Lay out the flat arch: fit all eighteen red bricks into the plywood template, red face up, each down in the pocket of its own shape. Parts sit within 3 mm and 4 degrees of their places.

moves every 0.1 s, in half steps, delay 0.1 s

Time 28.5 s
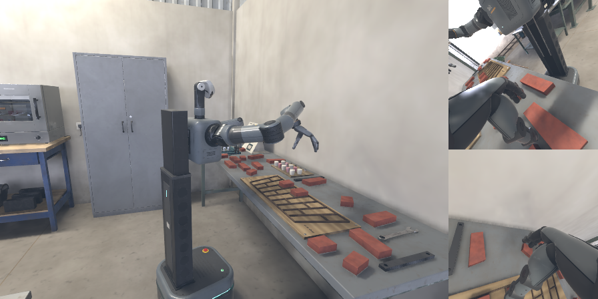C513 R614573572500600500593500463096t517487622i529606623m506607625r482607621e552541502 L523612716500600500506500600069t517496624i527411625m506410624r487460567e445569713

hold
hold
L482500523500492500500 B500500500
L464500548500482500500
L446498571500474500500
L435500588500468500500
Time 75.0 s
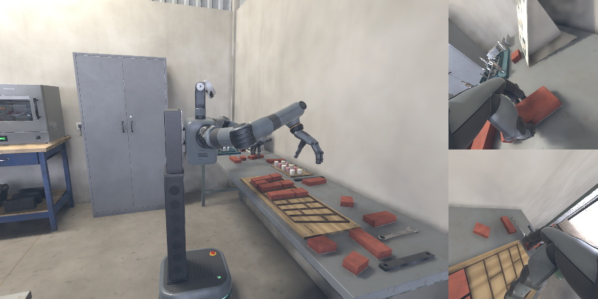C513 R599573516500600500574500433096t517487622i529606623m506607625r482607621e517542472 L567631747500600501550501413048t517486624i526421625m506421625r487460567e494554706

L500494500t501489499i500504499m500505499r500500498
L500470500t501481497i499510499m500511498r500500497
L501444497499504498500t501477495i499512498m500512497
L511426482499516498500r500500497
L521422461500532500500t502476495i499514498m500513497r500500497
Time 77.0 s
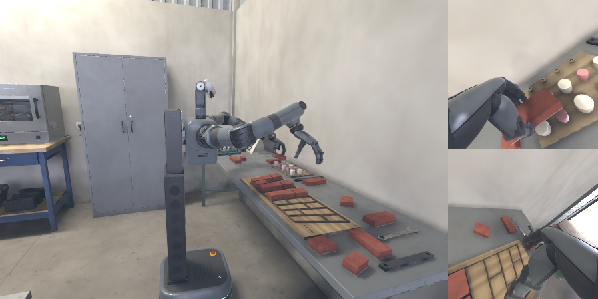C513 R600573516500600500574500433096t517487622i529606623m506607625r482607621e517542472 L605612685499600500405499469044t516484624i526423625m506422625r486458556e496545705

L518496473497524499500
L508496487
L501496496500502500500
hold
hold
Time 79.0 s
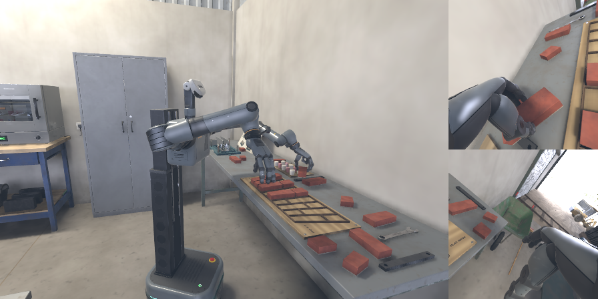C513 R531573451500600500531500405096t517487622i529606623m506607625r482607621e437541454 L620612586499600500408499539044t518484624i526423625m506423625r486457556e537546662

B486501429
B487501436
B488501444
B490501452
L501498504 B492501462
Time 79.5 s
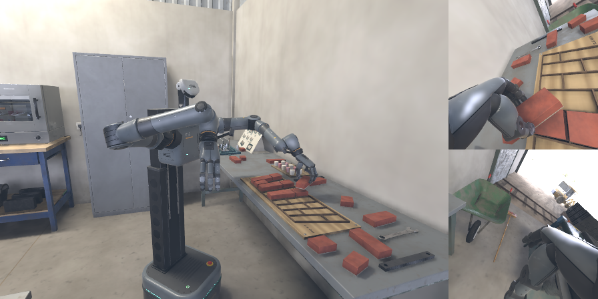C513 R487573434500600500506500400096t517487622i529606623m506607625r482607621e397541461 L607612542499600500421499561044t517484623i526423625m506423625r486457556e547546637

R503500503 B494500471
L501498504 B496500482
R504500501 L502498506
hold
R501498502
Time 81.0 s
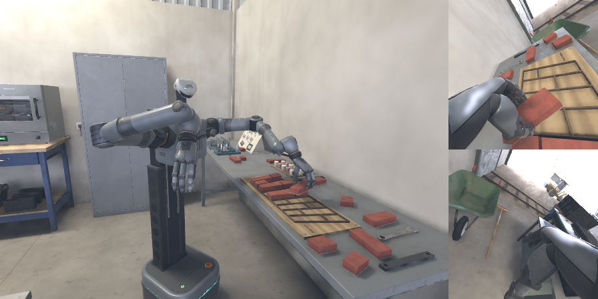C513 R470573431500600500497500400096t517487622i529606623m506607625r482607621e383542465 L598612525499600501435499576044t517484624i526423625m506423625r486457556e549546626

L445504432497558499500
L449510437497554499500
L461522454500542500500
L475526470500526500500e498512465
L489518487500512500500
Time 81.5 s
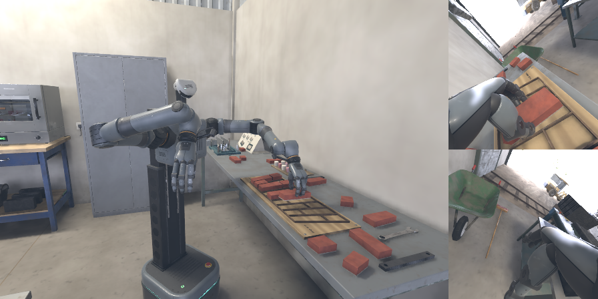C513 R470573431500600500497500400096t517487622i529606623m506607625r482607621e383542466 L585616508500600500477500597044t517484624i526423625m506423625r486457556e549550615

hold
L499496503
hold
L499500503
L503512503500502500500
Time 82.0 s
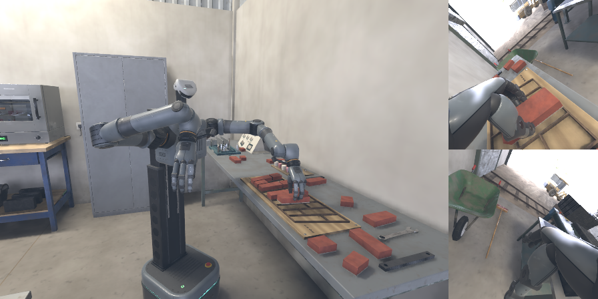C513 R470573431500600500497500400096t517487622i529606623m506607625r482607621e383542465 L583618507500600500482500598044t517484624i526423625m506423625r486457556e549551612

L506526504
L503528503
L501522502t501482497i499509498m500509498
L498518501t500494499i500503499m500503499
L498514501t500501500i500499500m500499500
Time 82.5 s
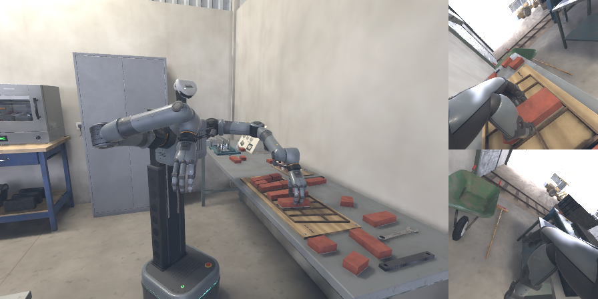C513 R471573431500600500497500400096t517487622i529606623m506607625r482607621e383542465 L584625507500600500483500599045t517484624i526423625m506423625r486457556e549554612

L498508501t500501500i500499500m500499500
Lt500501500i500498500m500498500
L501500502t500501500i500497500m500497500
Lt500504500i500496500m500495500r500501502
L500496500m500497500r500502504
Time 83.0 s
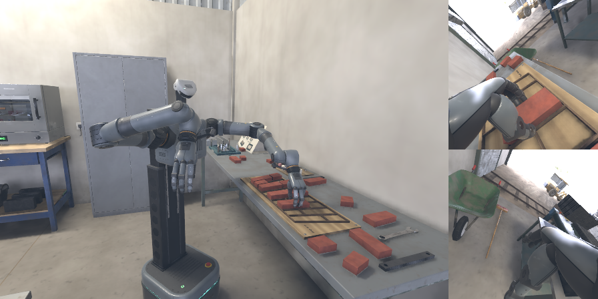C513 R470573431500600500497500400096t517487622i529606623m506607625r482607621e383542465 L584627507500600500483500599050t517487624i527421625m506420625r486457556e549555611

L500474500t500505500i500495500m500496500r500501505
L502450506t500502500i500497500m500498500r500501505
L515440525499504498500t500506500i501493500m500493500r500501505
L530446545500506500500t500511500i501489500m500489500r500501505
L545460563500506500500t500513500i501487500m500487500e501480540
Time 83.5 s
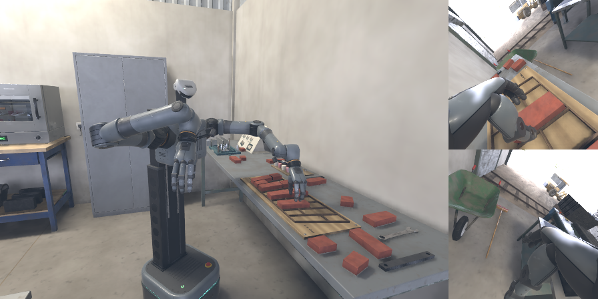C513 R470573431500600500497500400096t517487622i529606623m506607625r482607621e383542465 L585618509500600500484500599061t517492624i527414625m506414625r487459563e549552615

L552478571500506500500e501490540
L547490562500506500500e500502532
L536498551500506500500e501504521
L520500529e498500513
hold
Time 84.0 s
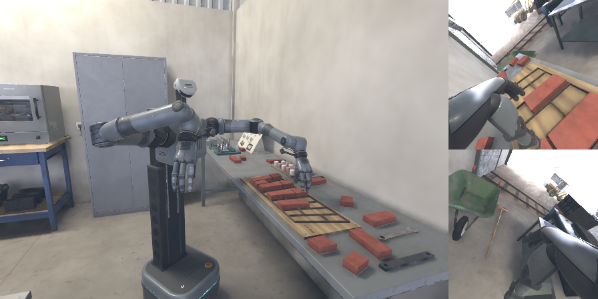C513 R470573431500600500497500400096t517487622i529606623m506607625r482607621e383541466 L597612526501600499490501599087t517505624i528401625m506402625r487459566e549550624

hold
hold
hold
B506500493
B517500480
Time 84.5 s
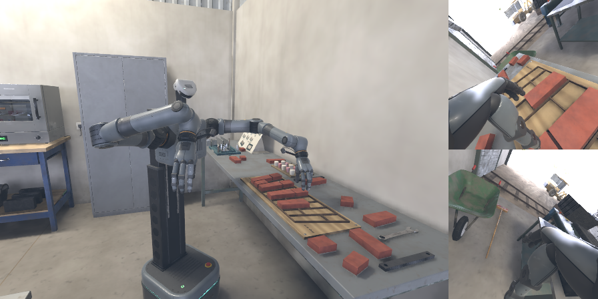C513 R470573431500600500497500400096t517487622i529606623m506607625r482607621e383542465 L598612527501600500490500599087t517505624i528401625m506402625r487459566e549549624

B530499465
R503506490 L503506490 B541498452
L502506489 B549497443
R498504494 L499502492 B556497437
B560496433
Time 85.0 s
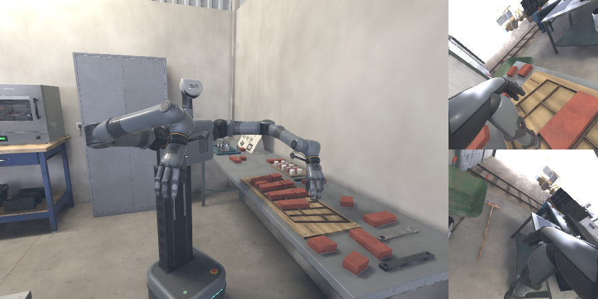C513 R461573415500600500483500401096t517487622i529606623m506607625r482607621e379542462 L601612492500600499504501600087t517505624i528401625m506402625r487459566e566549596

B561496431
B559496433
B555497439
B547497447
B539498456
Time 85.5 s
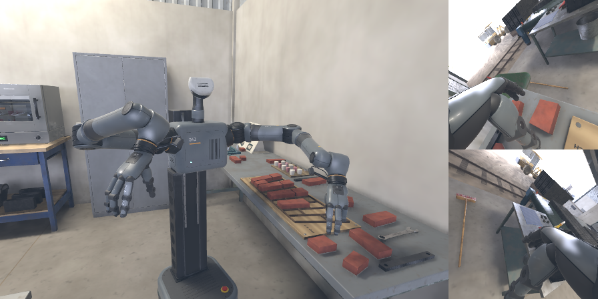C513 R439574389500600500459500409096t517487622i529606623m506607625r482607621e371541456 L593613428500600500529500596087t517505624i528401625m506402625r487459566e586549538

L498496507 B529499469
R500496506 L501496508 B517499483
R504496505 B505500497
L503496508 B500500512
B499500528
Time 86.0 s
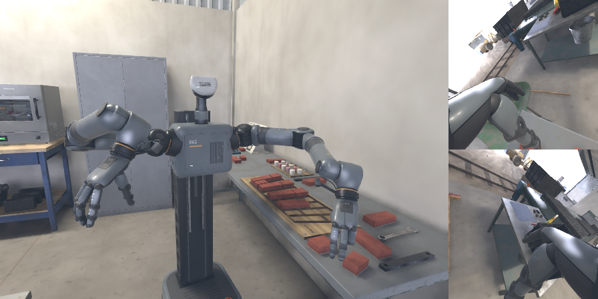C513 R429574380500600501450501414096t517487622i529606623m506607625r482607621e368542453 L586613403500600500539500592087t517505624i528401625m506402625r487459566e590549513

R503498501 L503498503 B500500544
R508502497 L506504500 B500500557
R508500497 L507504502 B500500565
B500500569
B500500569
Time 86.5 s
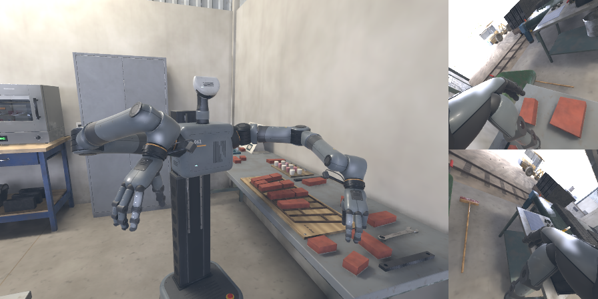C513 R457574377500600500465500406096t517487622i529606623m506607625r482607621e385542437 L608613427501600500522500597087t517505624i528401625m506402625r487459566e593549535

R499498503 B500500563
B500500553
B500500540
R497502499 L497500497 B500500524
R496500499 L497498497
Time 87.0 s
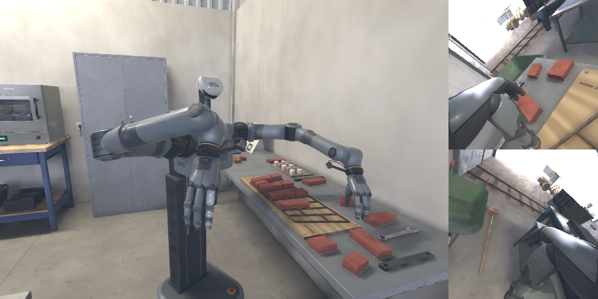C513 R493573380500600500486500401096t517487622i529606623m506607625r482607621e410542422 L630612461500600499501501600087t517505624i528401625m506402625r487459566e591549564

R493500498 L494498496
hold
L499500498
hold
hold
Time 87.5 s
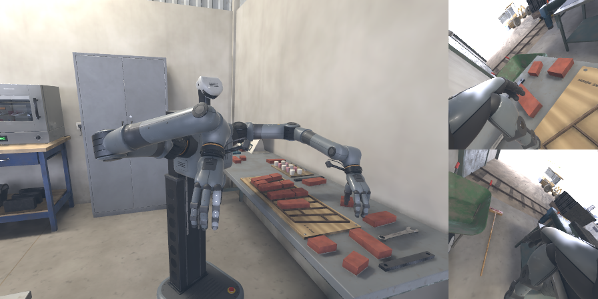C513 R494573380500600500488500401096t517487622i529606623m506607625r482607621e411542422 L630612463501600500499500600087t517505624i528401625m506402625r487459566e591550565

hold
hold
L509500520500502500500
L520500546500504500500
L531500572500506500500
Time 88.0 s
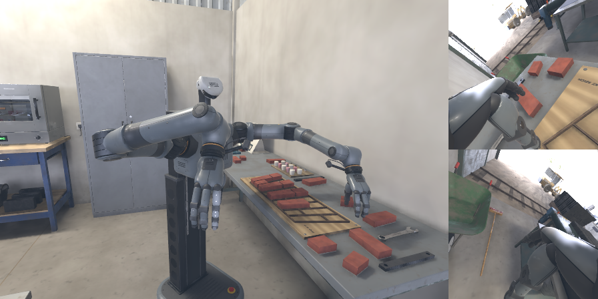C513 R494573380500600500487500401096t517487622i529606623m506607625r482607621e411542422 L631612464501600500500500600087t517505624i528401625m506402625r487459566e591550566

L539498588500510500500
L544500599501510502500
L548500604501510502500e491496548
L546500605500512500500e495496540
L546498605500512500500e495498534
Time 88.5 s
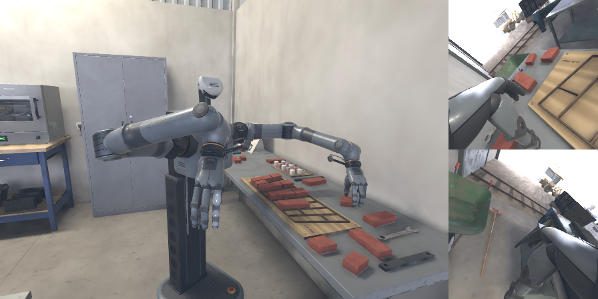C513 R494573380500600500488500401096t517487622i529606623m506607625r482607621e411542422 L642612488500600499508501600087t517505624i528401625m506402625r487459566e590550579

L546502605503510501500e496504525
L546506598503510501500e496508514
L540520588500510500500e498510507
L533530573500508500500
L524540551
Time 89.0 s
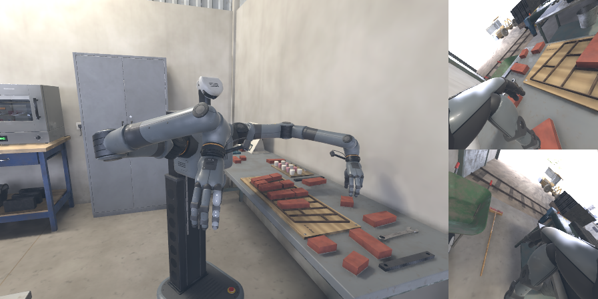C513 R494573380500600500488500401096t517487622i529606623m506607625r482607621e411542422 L654614515500600499518501598087t517505624i528401625m506402625r487459566e588551586

L512544530503502501500
L506530511
hold
L498500501
hold
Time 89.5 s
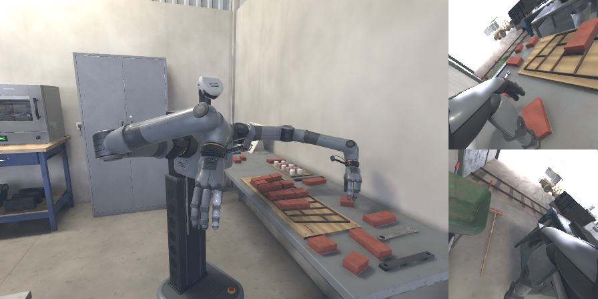C513 R494573380500600500488500401096t517487622i529606623m506607625r482607621e411542422 L657622523500600500520500598087t517505624i528401625m506402625r487459566e589555584

hold
hold
hold
L501498497
L501498497
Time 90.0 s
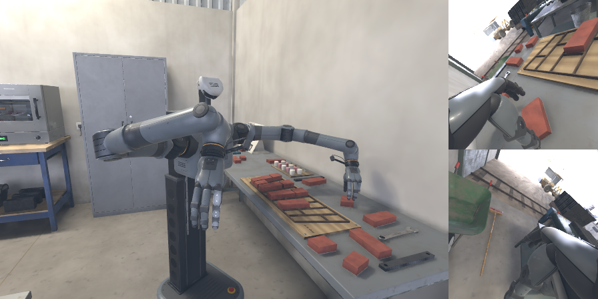C513 R494573380500600500488500401096t517487622i529606623m506607625r482607621e411542422 L657622523500600500520500598087t517505624i528401625m506402625r487459566e589555584

hold
hold
L499520504t500498500m500501500
L499540511497498499500t500492501i500503501m500504500r500500499
L499544509t500496500i500504500m500505500r500500501
